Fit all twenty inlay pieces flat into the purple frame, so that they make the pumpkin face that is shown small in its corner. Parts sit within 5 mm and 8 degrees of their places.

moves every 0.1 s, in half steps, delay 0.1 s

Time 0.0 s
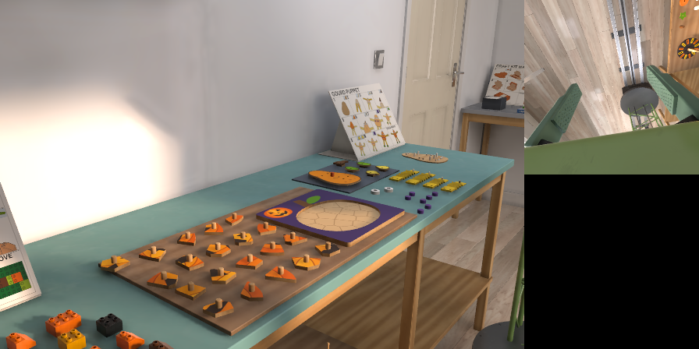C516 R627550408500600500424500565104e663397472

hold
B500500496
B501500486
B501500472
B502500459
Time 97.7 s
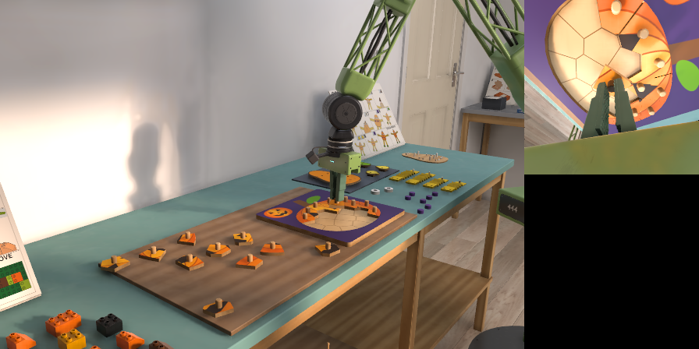C516 R550611569499600500442500582011e607446573

R530506534500512498500
R514516517500506500500
R506524507
R500524502
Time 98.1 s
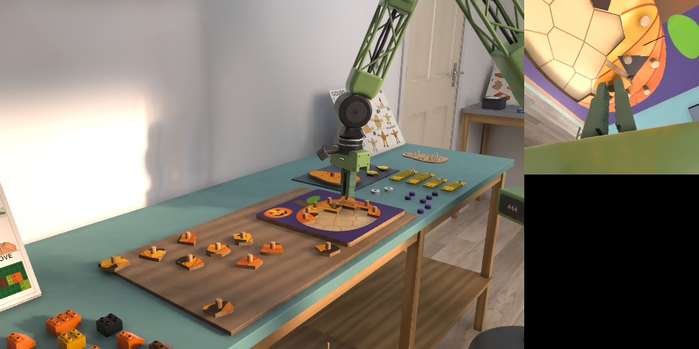C516 R558613577499600500451500587011e607446578

R500518500
hold
R500502500
hold
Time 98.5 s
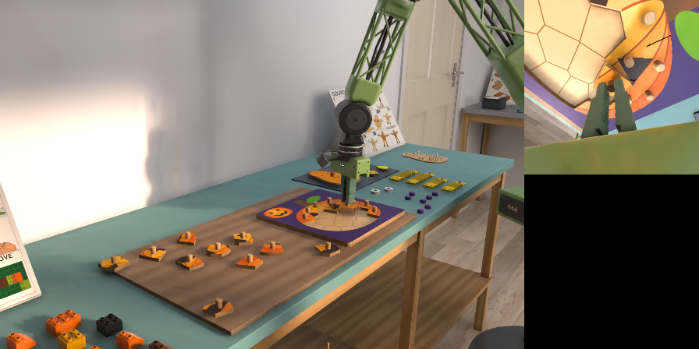C516 R558617577499600500451500587011e605448578

hold
R500502500
hold
R500506500
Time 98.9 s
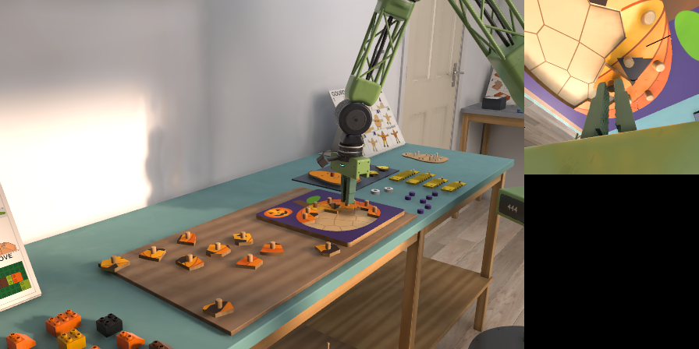C516 R558617577499600500451500587011e605448578

R500510500
R500510500
R500508500
R498506502
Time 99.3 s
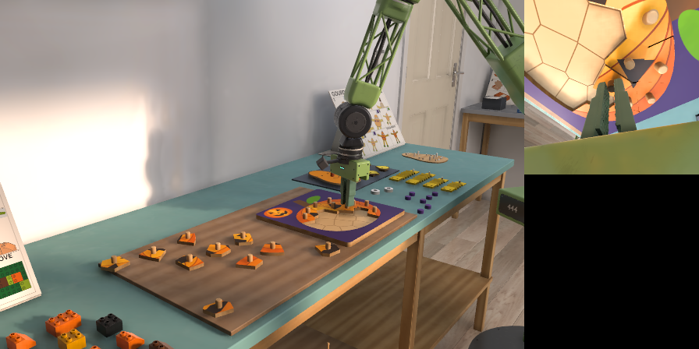C516 R558619577499600500451500587011e604449578

R498506502
hold
hold
hold
R500500500500500500515
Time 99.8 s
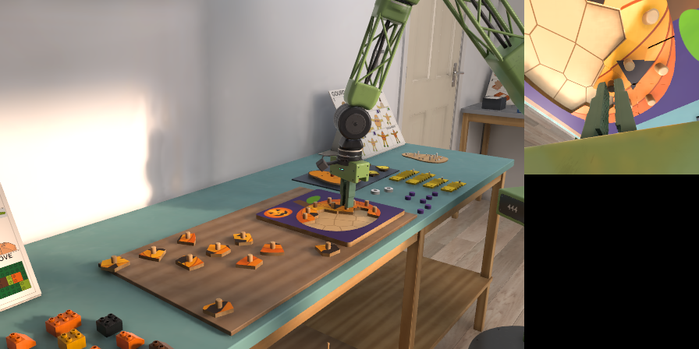C516 R557619578499600500451500587011e603450579

hold
hold
hold
R500494500
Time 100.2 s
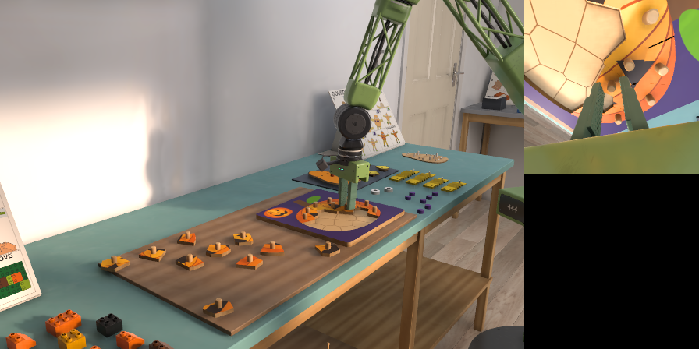C516 R557619578499600500451500587026e603450579

R500484500
R497476495
R490472484500498500500
R477478462500496500500
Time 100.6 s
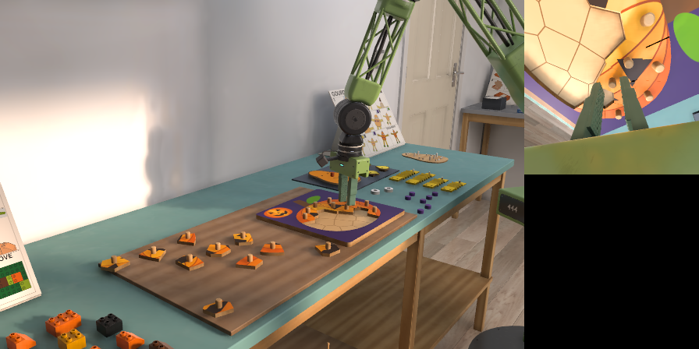C516 R557616577499600500451500587026e605448578

R461490439500494500500
R449500419500490500500
R443500411500490500500
R442500407500490500500
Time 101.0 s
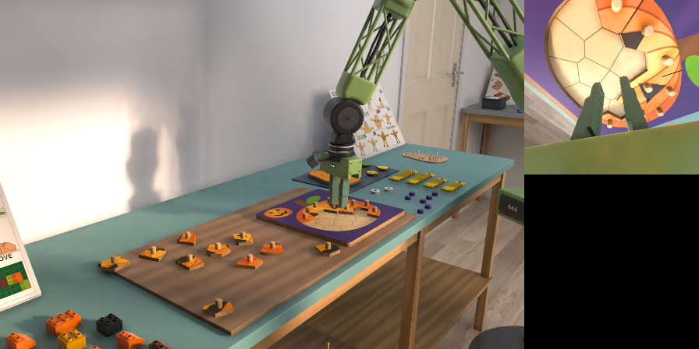C516 R548614563499600500446499584026e605448570

R441502405500490500500
R441500405500488500500
R441500405498488500500
R441500405498490500500
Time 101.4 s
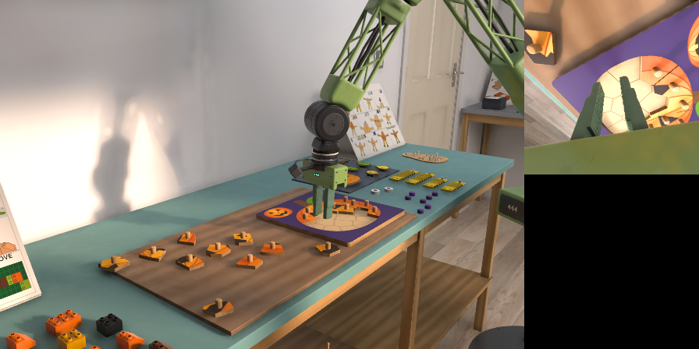C516 R535614542500600501439499579026e600454557

R441500405500490500500
R441500405500490502500
R439502405498490502500
R441500405498488500500
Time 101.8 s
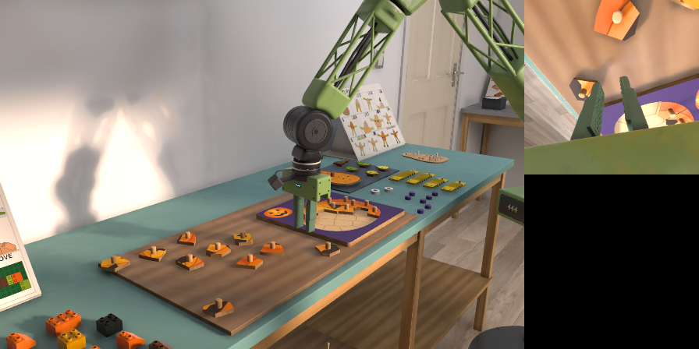C516 R520613518500600500432499573026e594464542

R442502407500488500500
R441500405500490500500
R441500405498490500500
R442502407498490500500
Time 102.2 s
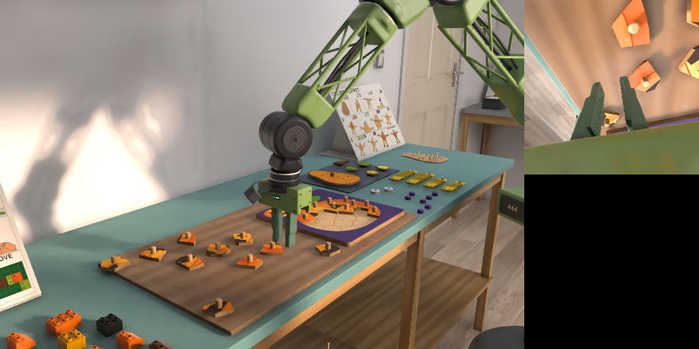C516 R509613500500600501427500568026e589471533

R442502407500490502500
R439502405500490502500
R441500403498488500500
R439500405498490500500
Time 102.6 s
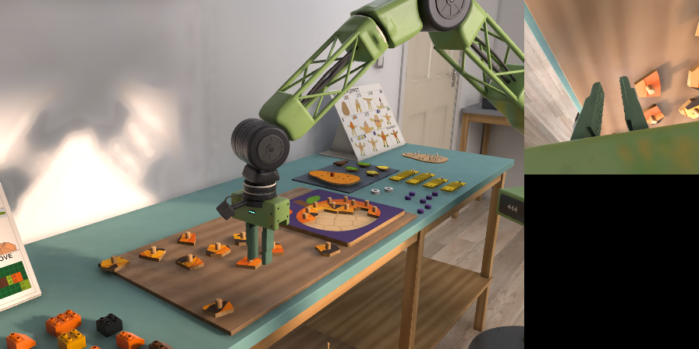C516 R494613476500600500421500561026e582488518

R441502405498490502500
R445504412500490502500
R452504423500490500500
R464504443
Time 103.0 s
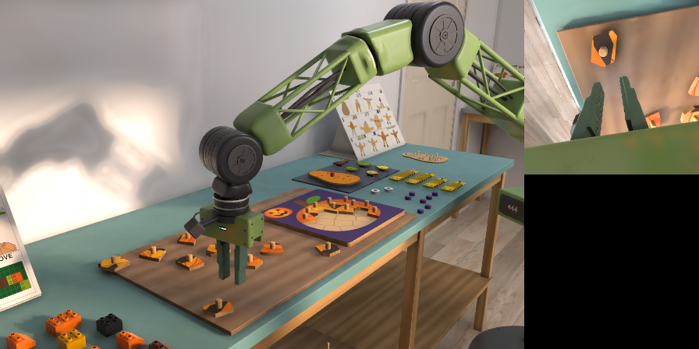C516 R484614459500600501417500556026e577501509

R478506468498496500500
R489504486498498502500
hold
hold
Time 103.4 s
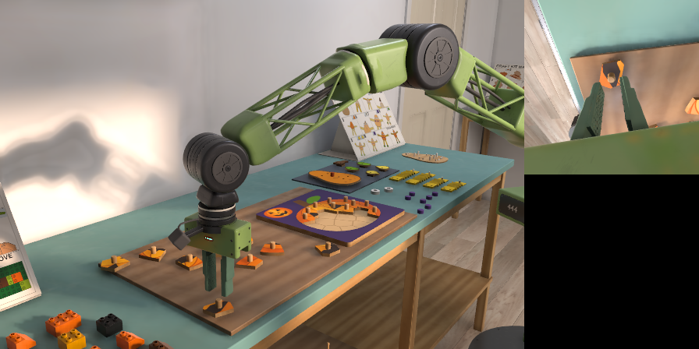C516 R480615452500600500416500554026e574511504

hold
hold
R500510500
R498522500
R498528500
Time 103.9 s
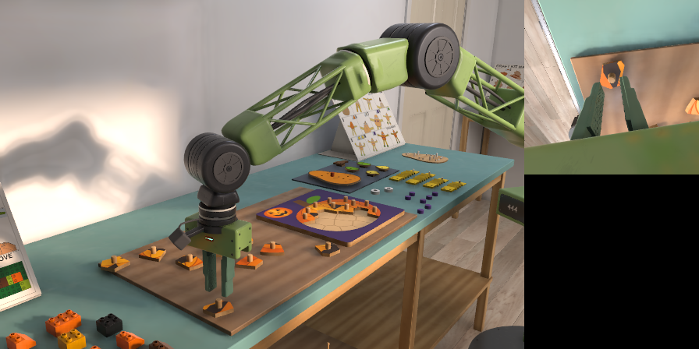C516 R480615452500600500416500554026e574511505

R500524500
R500516500
R500510500
R500504500
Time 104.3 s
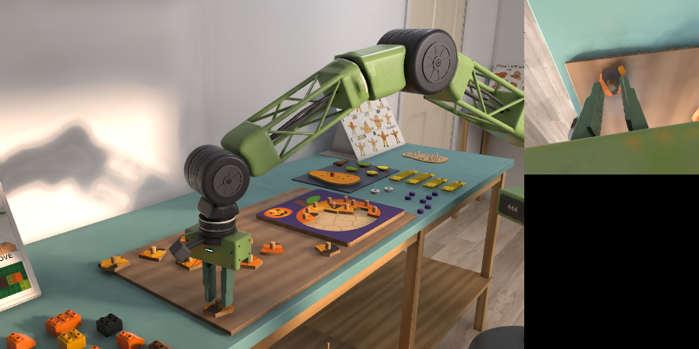C516 R479620452500600500416500554026e573514504

R500502500
R500502500500500500483
hold
hold
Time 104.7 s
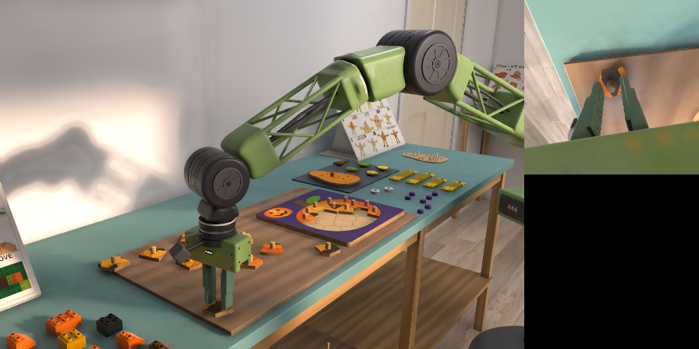C516 R479621452500600500416500554025e573514504

hold
hold
hold
R500500500500500500497
hold
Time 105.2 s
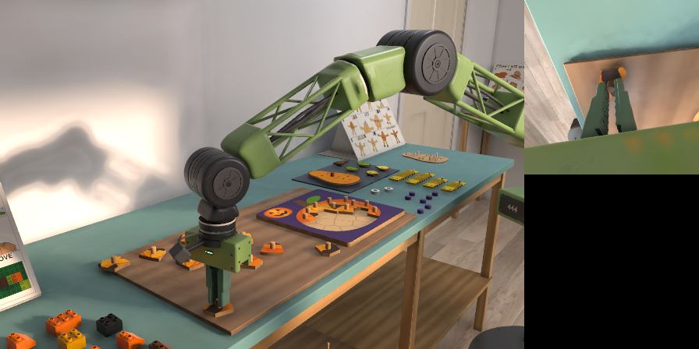C516 R479621452500600500416500554011e573514504

hold
hold
hold
R500486500
R500472502
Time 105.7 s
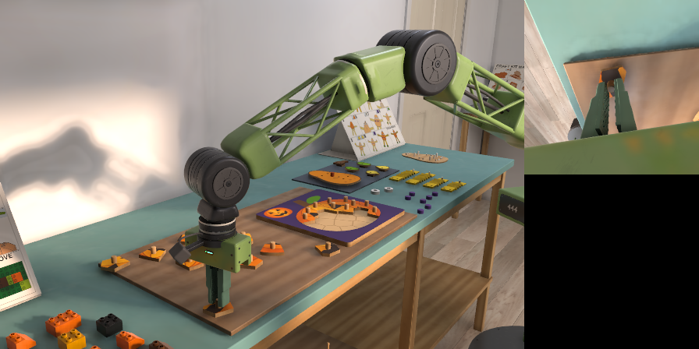C516 R479621452500600500416500554011e573514504

R504460507
R509458514500498500500
R526464535500494500500
R542480558500490500500
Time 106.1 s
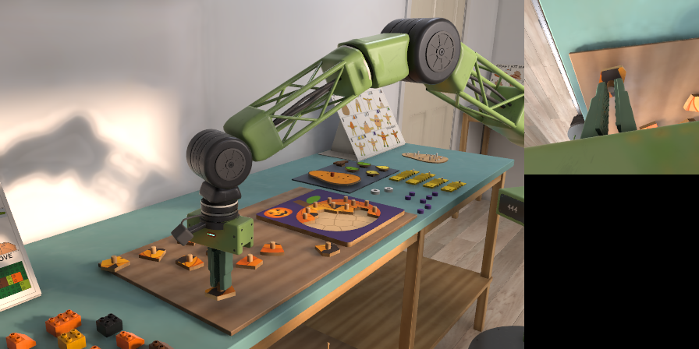C516 R481612455499600500415499553011e575508506

R552492576500486500500
R561498587500486500500
R566498590502486498500
R566498592502484498500
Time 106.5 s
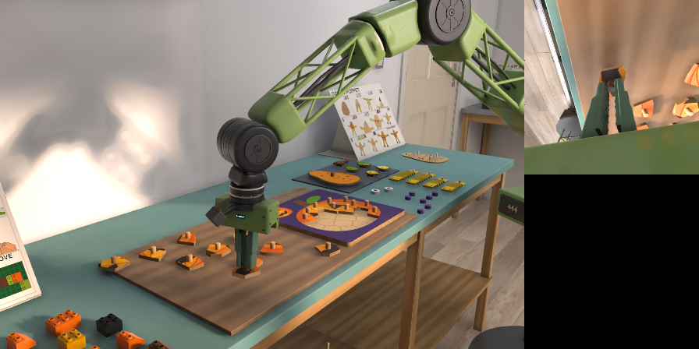C516 R495611474499600500410499543011e583486518

R566500592500484500500
R566498592500484500500
R564498592502486498500
R564500590502486498500
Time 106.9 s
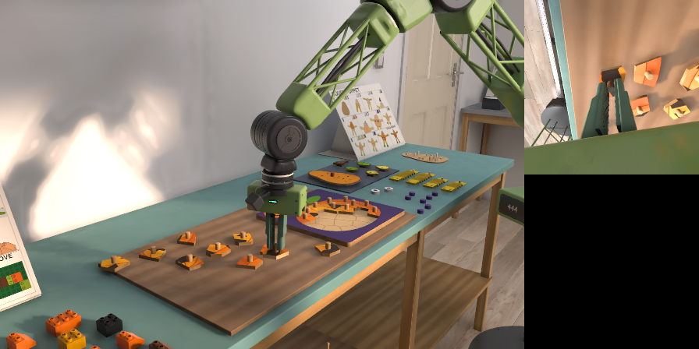C516 R509611495499600500405499532011e590472529

R566498590502484500500
R566500592500484500500
R564500592500484498500
R564500592502486498500
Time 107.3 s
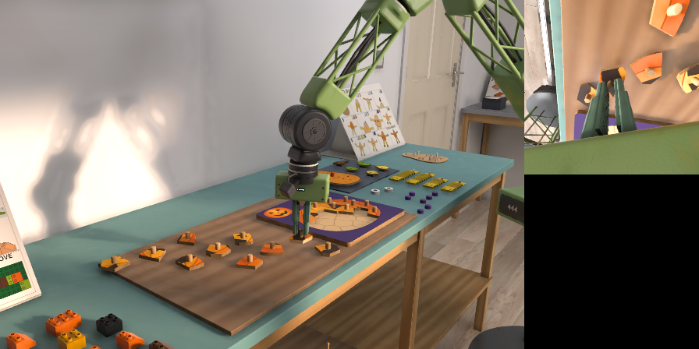C516 R522611512499600499402499521011e595463537

R564498590502486500500
R566500590502484500500
R566500592502484498500
R564500590500486498500
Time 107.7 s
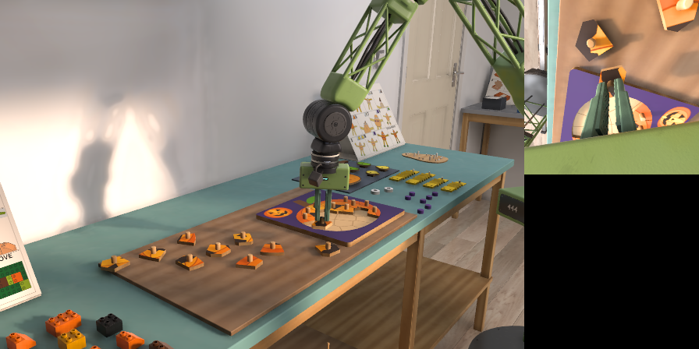C516 R538611534499600500400499508011e602453552

R564498592500486500500
R564500592502484500500
R566500590502484500500
R564500590500484498500
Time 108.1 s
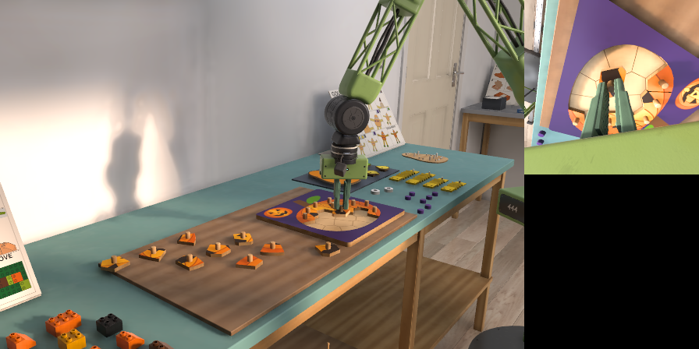C516 R552611555499600500400499497011e608446564

R563498588500486498500
R558502583502488500500
R545502562502490500500
R530506542502492500500
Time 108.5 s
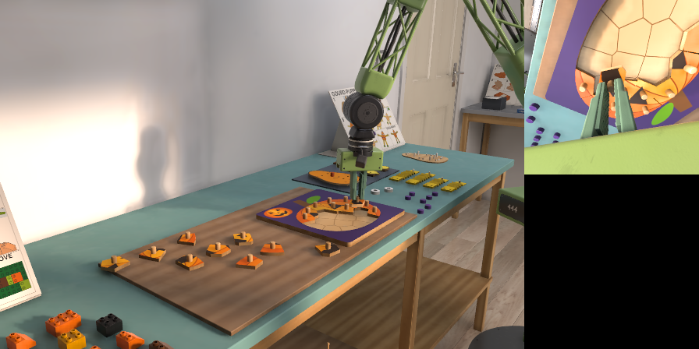C516 R564611571499600500401499488011e612443573

R516518523
R506526507
R500526500500500498500
R500518500
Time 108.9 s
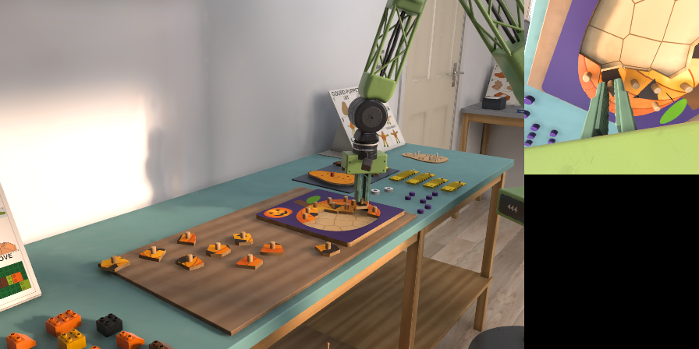C516 R567615575499600500401499485011e610444576

R500508500
hold
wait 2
R500502500
R500504500
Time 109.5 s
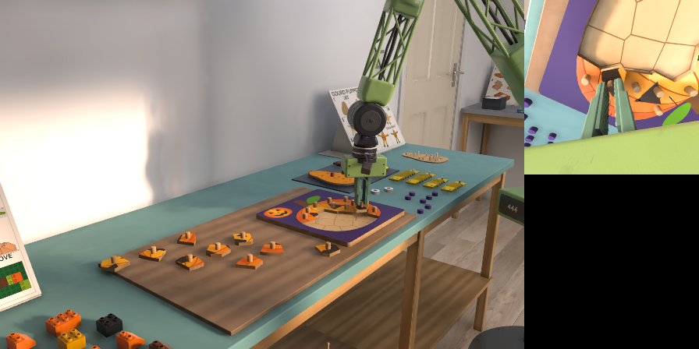C516 R567617575500600500401500485011e608446576

R500508500
R500510500
R500510500
R500508502
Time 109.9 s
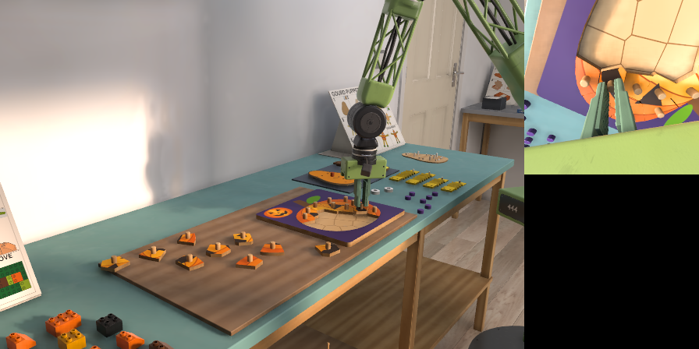C516 R567618575500600500401500485011e607447576

R500506502
R502504502
hold
hold
